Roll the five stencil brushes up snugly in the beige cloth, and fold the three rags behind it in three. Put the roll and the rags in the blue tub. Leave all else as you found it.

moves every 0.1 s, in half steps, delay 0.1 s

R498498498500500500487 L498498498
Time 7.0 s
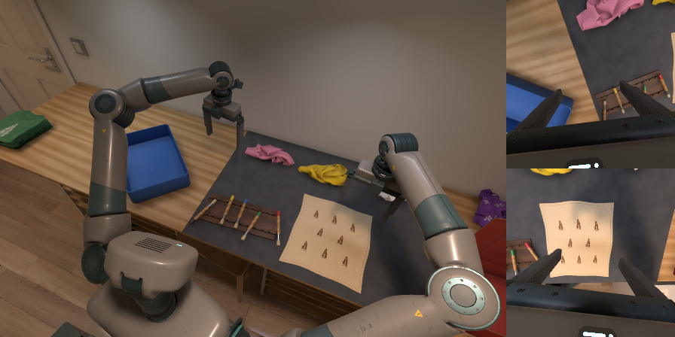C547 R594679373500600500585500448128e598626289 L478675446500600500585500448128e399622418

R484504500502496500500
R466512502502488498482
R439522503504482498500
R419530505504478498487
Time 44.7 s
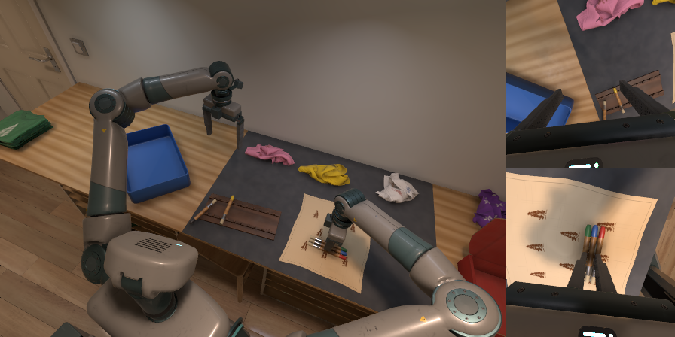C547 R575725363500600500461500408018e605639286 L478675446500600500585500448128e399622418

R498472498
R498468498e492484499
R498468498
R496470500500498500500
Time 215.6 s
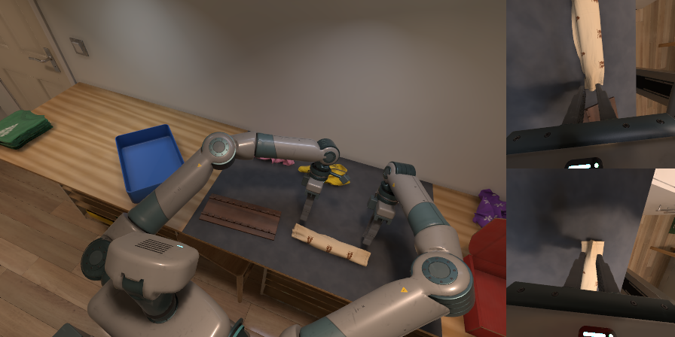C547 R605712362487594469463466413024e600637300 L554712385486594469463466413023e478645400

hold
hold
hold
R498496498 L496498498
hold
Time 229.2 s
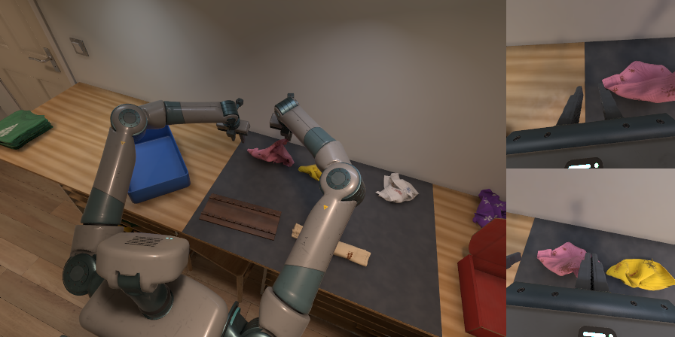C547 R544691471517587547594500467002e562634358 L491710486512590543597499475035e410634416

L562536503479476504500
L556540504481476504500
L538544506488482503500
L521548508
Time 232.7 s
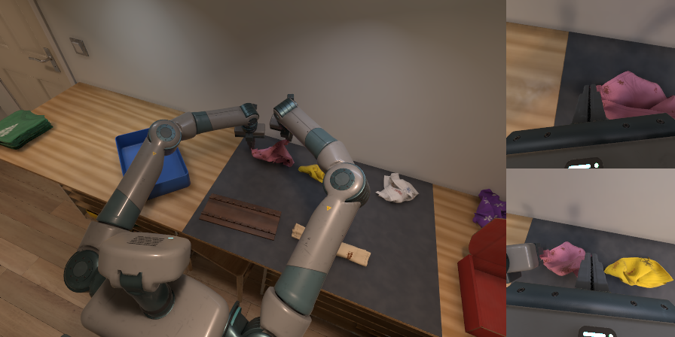C547 R545690468519585548594498465002e563631356 L506722488510594532599493491002e429648418

R510460485504502500500 L481408490508480483500e457444487
R509456487504502500500 L483404492508478483500e462444484
R509452487506502501500 L481400494508476483500e466444480
R507448487506504499500 L481398494510476483500
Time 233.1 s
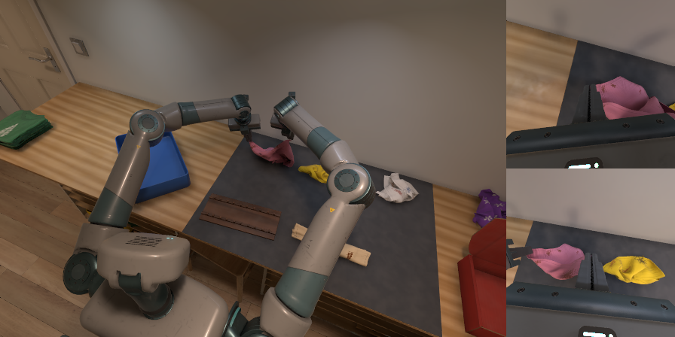C547 R546685466521584550593499464002e565628353 L503707487516592537599483499002e420637416

R509448487 L481398494510476483500
R509448489504502498500 L483400494510478485500
R507446489506502499500 L485404494508480485500
R505446489 L487406493507484487500e483458476
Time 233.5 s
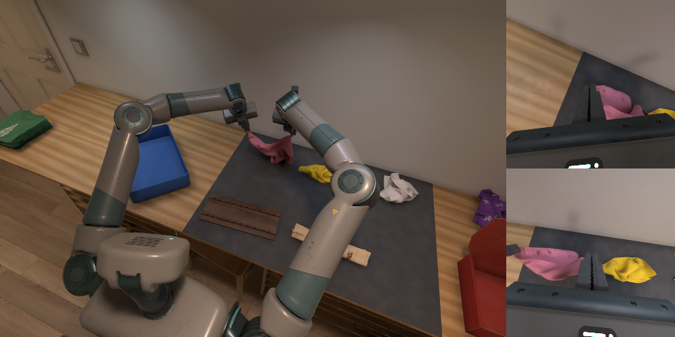C547 R547676464522583552593499462002e565624350 L500691486519588544596474511002e414628412

R503444488506500499500 L487404491509488489500e485458474
R503442488506500499500 L487402489509490489500e485460472
R503440488506500497500 L487404489509490489500e485464474
R503442488506500497500 L487408491509490489500e486468476
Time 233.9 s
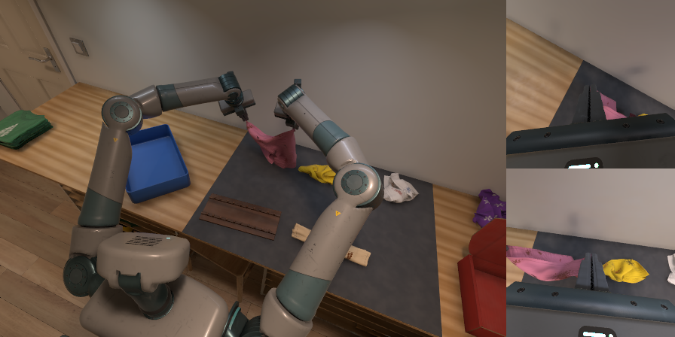C547 R548668463523581555592500462002e565621347 L498676485521584550593466517002e410620407

R501444488506500497500 L489412491509490489500e488470479
R501448488506500497500 L489418493509490489500e488472479
R501454490 L491428493509490489500
R501462492506500499500 L493440493509490489500
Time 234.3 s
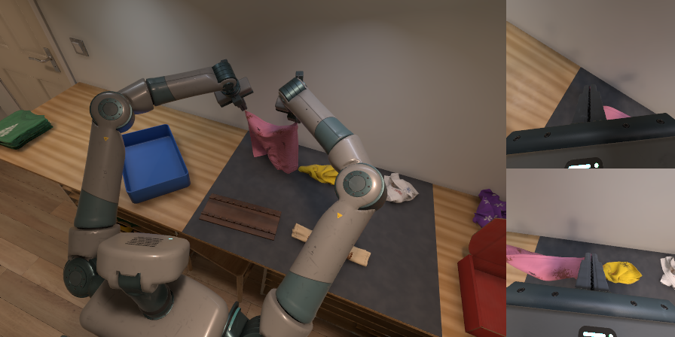C547 R549659461524578557592500462002e565618344 L496662484523580555589460521002e407614403

R501474494504500498500 L494462495
R500486496 L498478498503496494500
hold
L500496498
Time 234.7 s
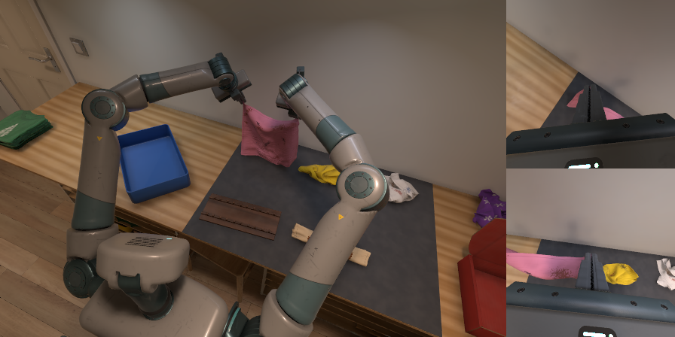C547 R549654460525577559593500462002e565616342 L495654483525577559586455523002e405611400

hold
L498498496
hold
hold
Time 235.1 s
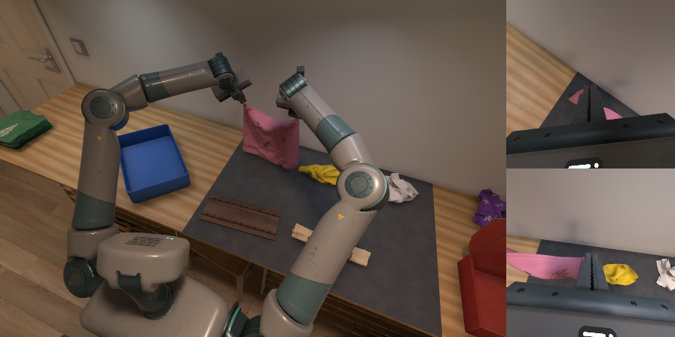C547 R549654460525577559592500462002e565616342 L495654483525577559586454523002e405611400

hold
hold
hold
hold
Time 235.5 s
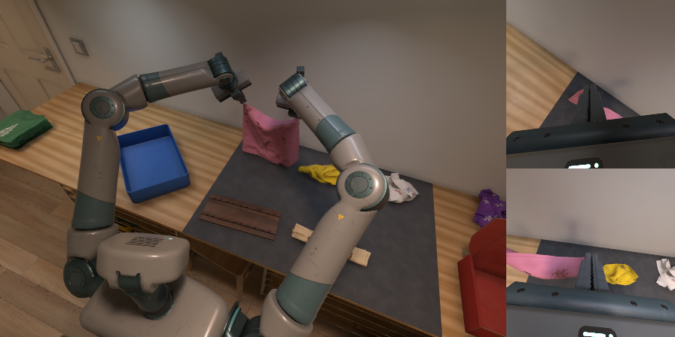C547 R549654460525577559592500462002e565616342 L495654483525577559586454523002e405611400

hold
hold
hold
hold
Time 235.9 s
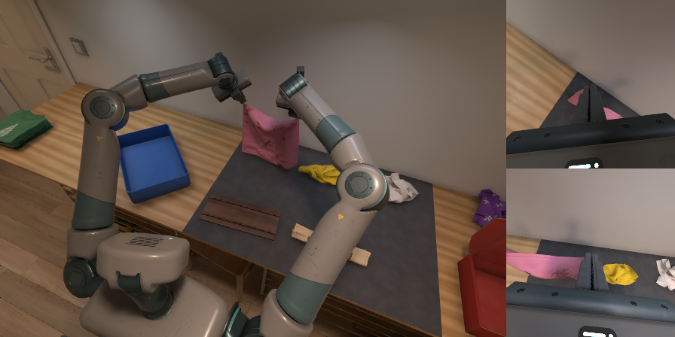C547 R549654460525577559592500462002e565616342 L495654483525577559586454523002e405611400

hold
hold
hold
hold
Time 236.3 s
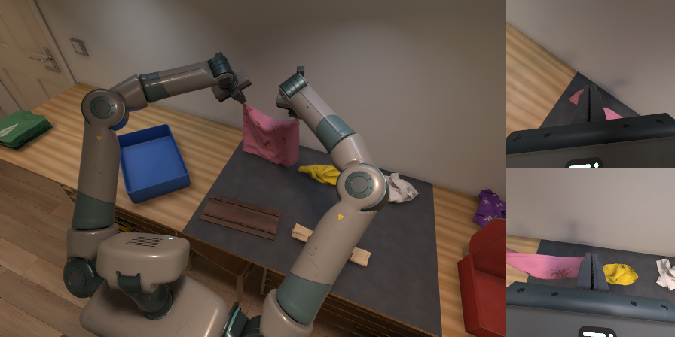C547 R549654460525577559592500462002e565616342 L495654483525577559586454523002e405611400

hold
hold
hold
hold
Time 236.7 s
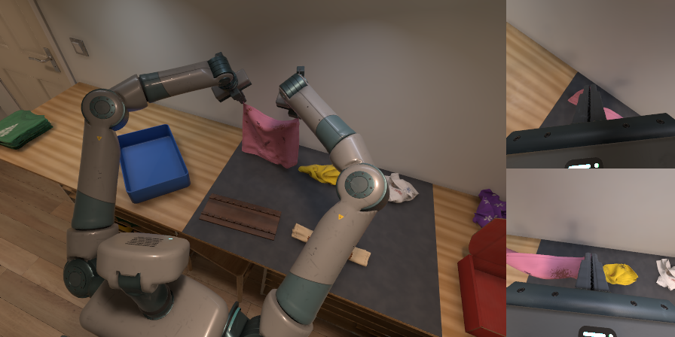C547 R549654460525577559592500462002e565616342 L495654483525577559586454523002e405611400

hold
hold
hold
hold
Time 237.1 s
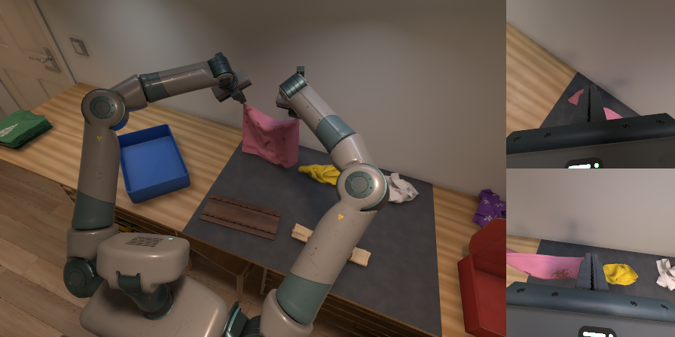C547 R549654460525577559592500462002e565616342 L495654483525577559586454523002e405611400

hold
hold
hold
hold
hold
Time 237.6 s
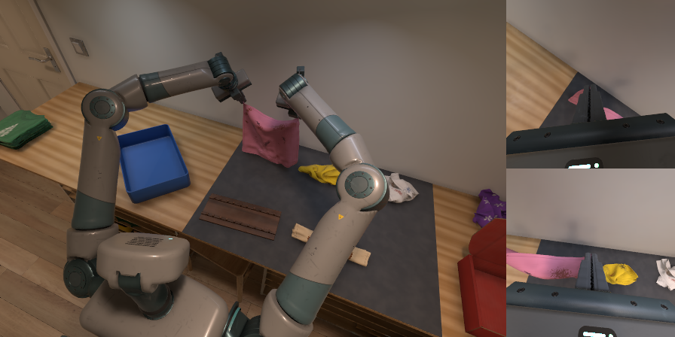C547 R549654460525577559592500462002e565616342 L495654483525577559586454523002e405611400

hold
hold
hold
R500506500 L494500501
R502516504 L488504503
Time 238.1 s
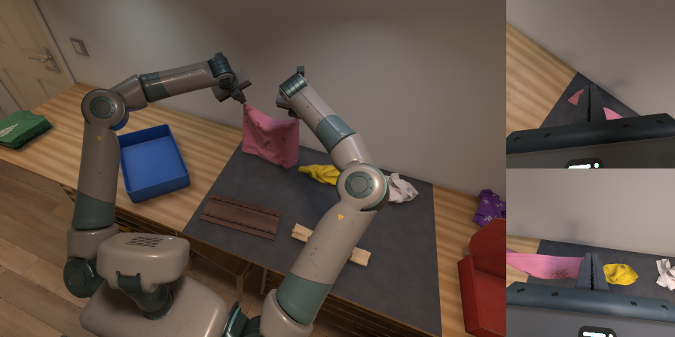C547 R549654460525577559592500462002e565616342 L495654483525577559586454523002e405611400

R503528508 L483510506
R503534510e500514514 L479514510
R503538510 L479516510
R501540508 L479518506
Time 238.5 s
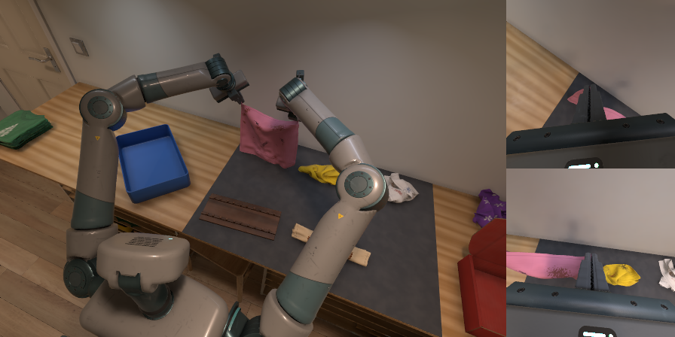C547 R550659462525577559592500462002e565617343 L493656485525577559586454523002e403612401

R498540498 L483526492
R496542485498500502500 L484536480498500502500
R491542475 L482546466e480500500
R486542466496500502500 L481554456496500502500e476498497
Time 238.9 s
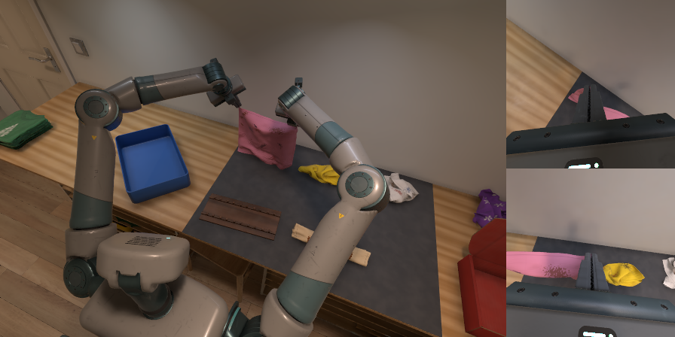C547 R550666462524577559592500462002e567619344 L490661484525577559586455523002e399613402

R482542462496500502500 L477558449496500502500
R480542458496500502500 L478558447496500502500
R481544454494500503500 L474556445494500503500
R479546449492500503500 L476554443492500503500e468518513
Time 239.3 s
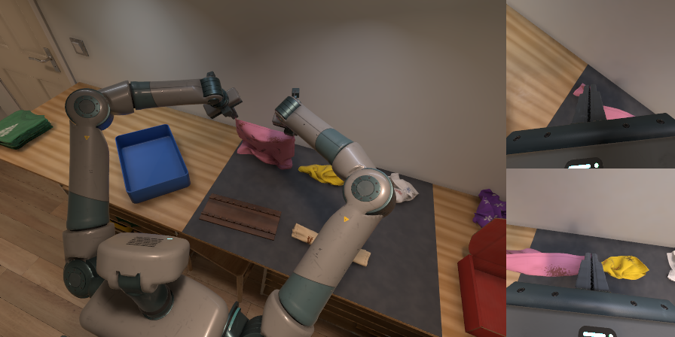C547 R547673456524578557592500462002e570620342 L487670476524578557586456524002e394612401

R476548443492500503500 L474552439492500503500e468522515
R474548439492500503500 L474550439492500503500e470518513
R473548437491500505500 L473548437491500505500e475510505
R473546435491500505500 L473544437491500505500e478504502
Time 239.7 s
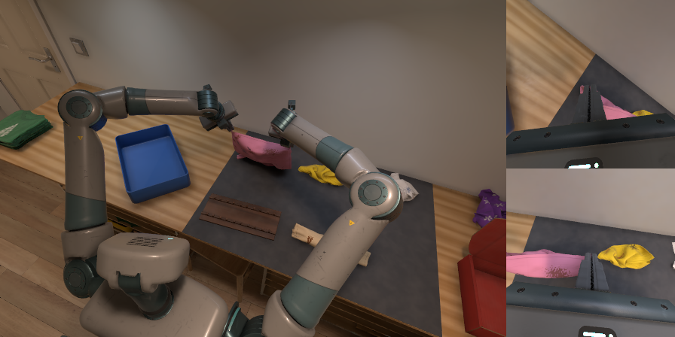C547 R543681447522581554592500462002e573620339 L483679467523581554587458526002e388613402

R473546435489500505500 L473544435489500505500e480502500
R473544435490500503500 L473546437490500503500e480502498
R471544436490500503500 L473544437490500503500
R471542436492500503500e507498491 L473542437492500503500
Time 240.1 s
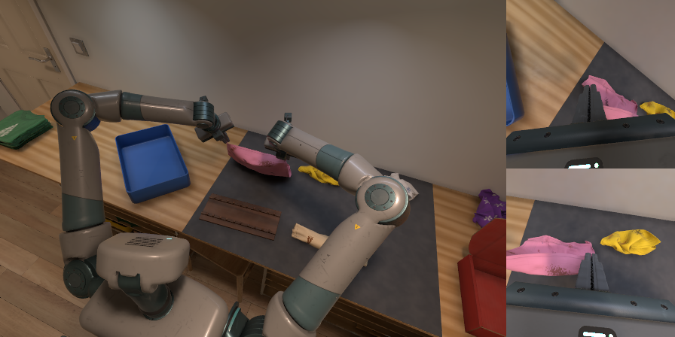C547 R539689437521584550592500462002e575620336 L479687457521584550588461528002e384613401

R471540436491500505500e507498491 L473540437491500505500
R473538435491500505500 L473538437491500505500
R473538435489500505500 L473538437489500505500
R475538437490500503500 L473538437490500503500
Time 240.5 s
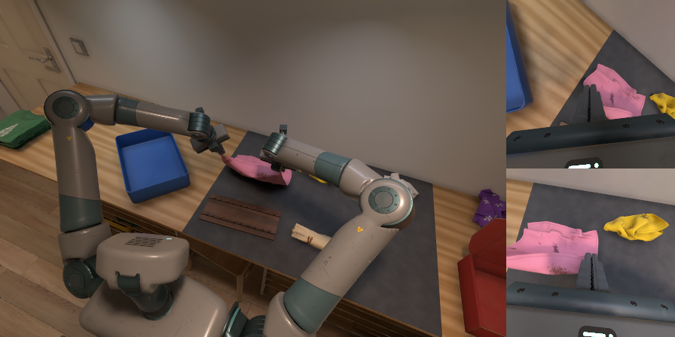C547 R535695427519587546592500462002e577619334 L474693447519587546589465530002e381613400

R472536439490500503500 L473536437490500503500
R474534439492500503500 L472534439492500503500
R474530441492500503500e505500494 L474530441492500503500e490500495
R476526441494500503500e503498494 L474528441494500503500
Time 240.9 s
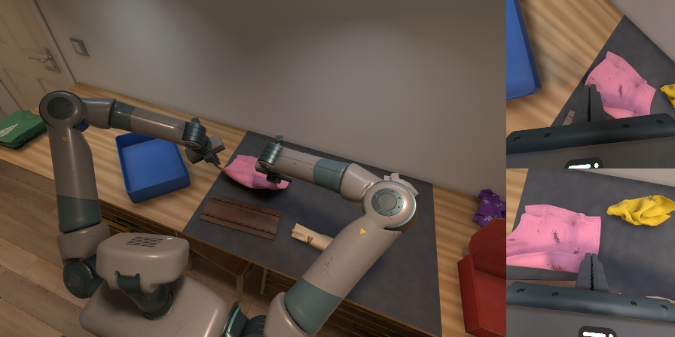C547 R531701418517589542592500462002e578619333 L470699438518589542589468531002e378613400

R476524443e501496494 L476524443
R476522445496500504500e503498494 L476522445496500502500
R479520449496500502500 L479518451496500502500
R482516458496500502500 L482516458496500502500
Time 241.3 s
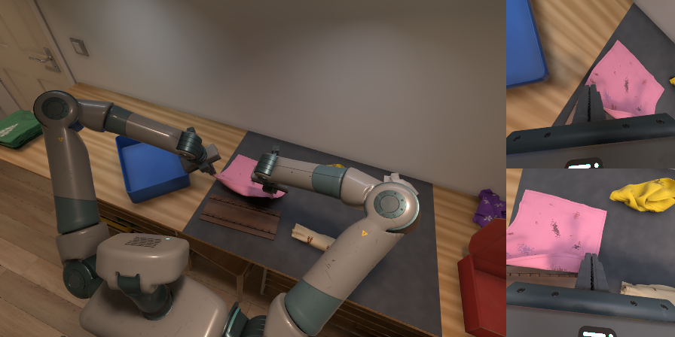C547 R527705409516591539592500462002e578618331 L466704429517590539590469532002e376612398

R489510471496500502500 L489510471496500502500
hold
hold
hold
